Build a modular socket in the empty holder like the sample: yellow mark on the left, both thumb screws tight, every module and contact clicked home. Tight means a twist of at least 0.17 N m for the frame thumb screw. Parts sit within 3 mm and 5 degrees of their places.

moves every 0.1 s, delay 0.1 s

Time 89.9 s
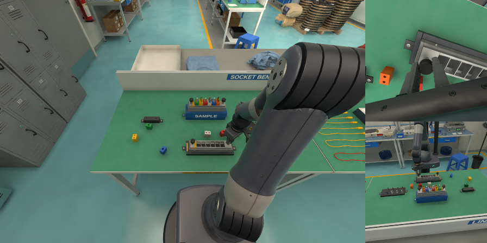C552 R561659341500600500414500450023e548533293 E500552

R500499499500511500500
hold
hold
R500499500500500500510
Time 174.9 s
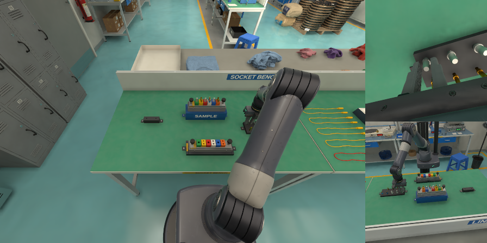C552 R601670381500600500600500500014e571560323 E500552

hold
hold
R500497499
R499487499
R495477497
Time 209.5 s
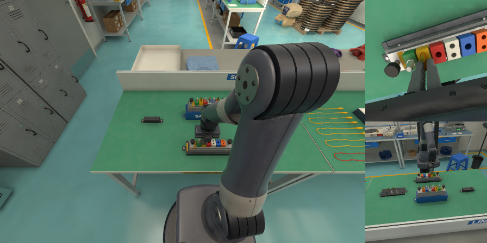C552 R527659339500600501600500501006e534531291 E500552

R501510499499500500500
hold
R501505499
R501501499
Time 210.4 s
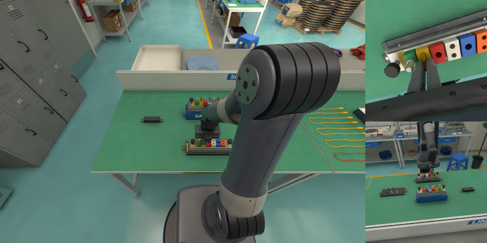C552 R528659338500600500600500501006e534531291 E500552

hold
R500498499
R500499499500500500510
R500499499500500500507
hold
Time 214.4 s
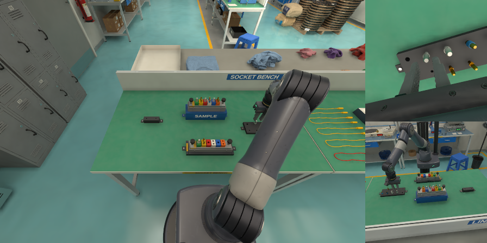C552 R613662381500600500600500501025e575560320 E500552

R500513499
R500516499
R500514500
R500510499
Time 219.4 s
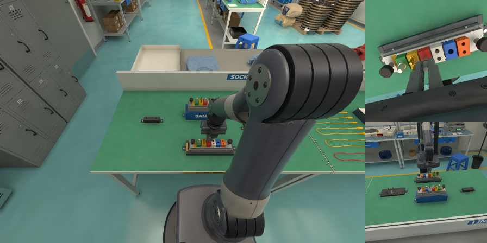C552 R534654341500600500600500501010e537530288 E500552

R500518499
R500522499
R500525499
R500501502500500500500
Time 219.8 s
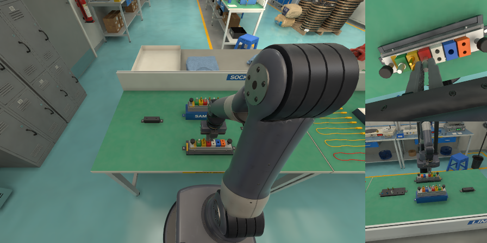C551 R534655342500600501600500501010e537531290 E500552

hold
hold
hold
hold
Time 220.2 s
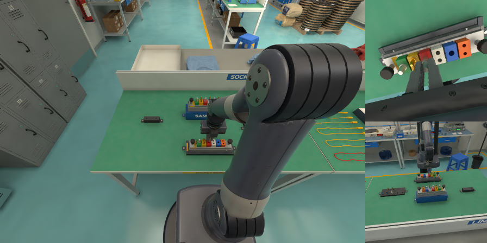C552 R534654342500600501600500501010e537530288 E500552

R501500499
R501499499
R501498499
R500493499
R500490499499500500500
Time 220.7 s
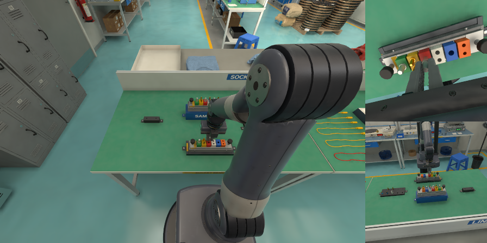C552 R534654341500600501600500501010e537530288 E500552

R501494498
R501500498499500501500
R500502498
hold
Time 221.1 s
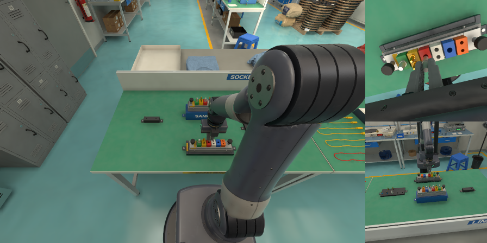C552 R534652341500600500600500501010e537530286 E500552

hold
R501500500
R501502499499500500500
R500505499498500499500
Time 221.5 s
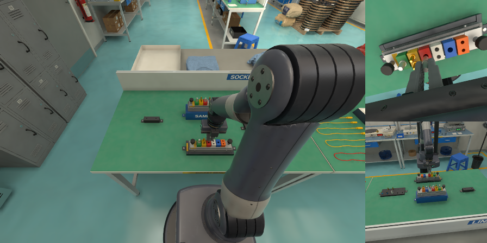C552 R534652340499600499600501501010e537530286 E500552

R500505499
R500504500
R501504500
R501505500
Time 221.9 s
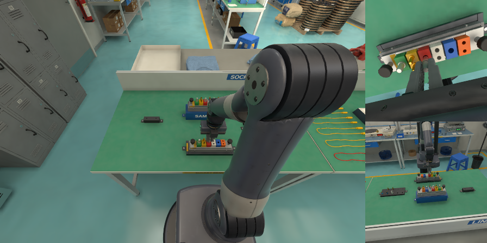C552 R534654340500600498600500501010e537531289 E500552

hold
R500501499
hold
hold
hold
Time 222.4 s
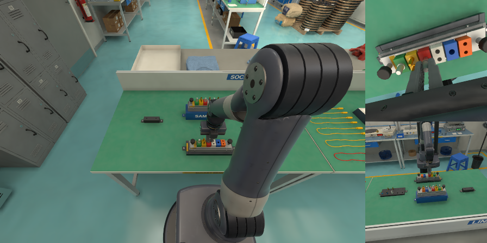C552 R534656340500600498600500501010e536531290 E500552

hold
hold
R501500498
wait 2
R500503498
R500507498
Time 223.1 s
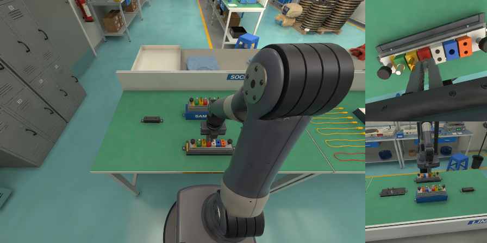C552 R534656340500600498600500501010e537531290 E500552

R501510499
R501511499
R500510498
R500511498
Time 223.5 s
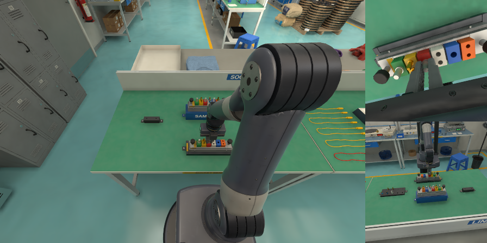C552 R534659340500600498600500501010e536532293 E500552

hold
hold
R501506498
R501502498
R501499498
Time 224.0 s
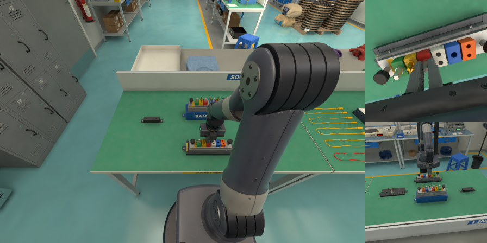C552 R534659341500600499600500501010e536532293 E500552

R501497498
hold
hold
R500498498
R500499498499500500510
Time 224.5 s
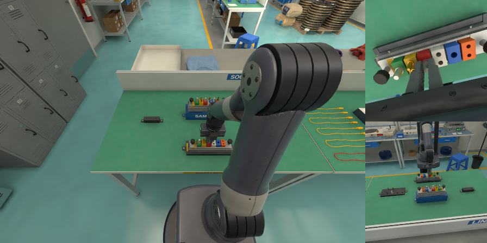C552 R534659340500600498600500501010e536532292 E500552

R501499498499500500506
R501500499
hold
R500498500
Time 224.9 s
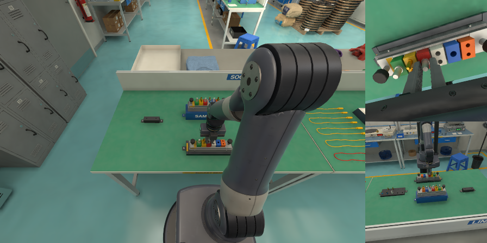C552 R534659340500600498600500501016e536532293 E500552

R500489500
R503479501
R514476505
R528480511
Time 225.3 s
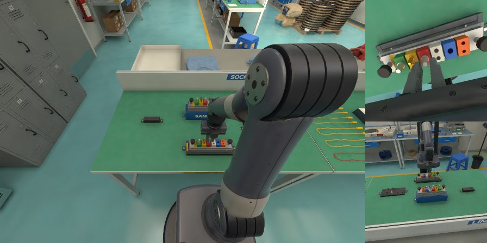C552 R535653340500600498600500501016e537531289 E500552

R540490516
R547499519501500500506
R550505520
R550506520
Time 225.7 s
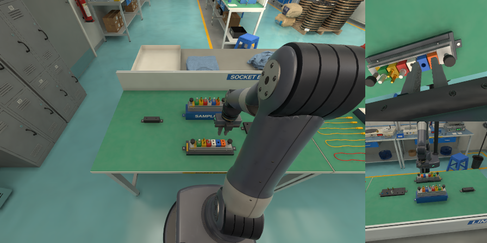C552 R552650348500600498600500501022e542531290 E500552

R551506520
R550506520
R550507520
R550507520
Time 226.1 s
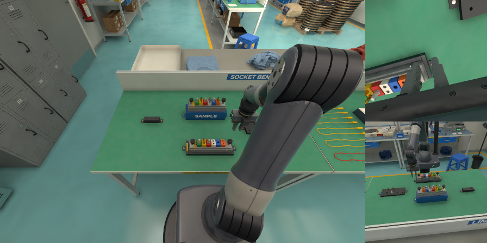C552 R574652357500600498600500501022e552536299 E500552

R551506520501500500500
R550506520
R550506520
R549506520
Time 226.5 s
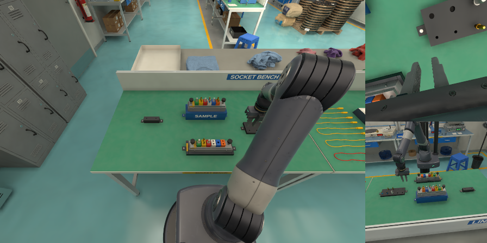C552 R596655365499600499600501501022e563544307 E500552

R550506520501500499500
R549506519
R548506519
R547506519
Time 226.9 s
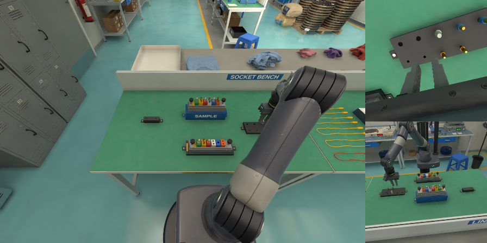C552 R618657374500600499600500501022e575555315 E500552

R540506516
R532506512
R520507508
R510508504
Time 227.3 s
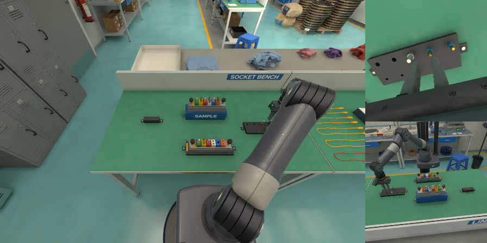C552 R634660381500600499600500501022e585568320 E500552

R504504501
hold
hold
R499499499
hold
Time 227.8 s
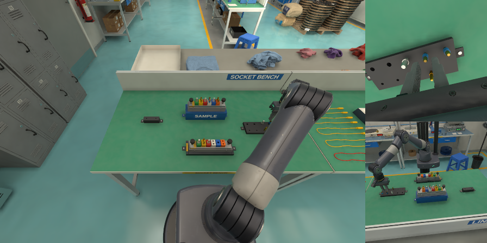C552 R636662382500600499600500501022e587572321 E500552

hold
hold
R498498499
hold
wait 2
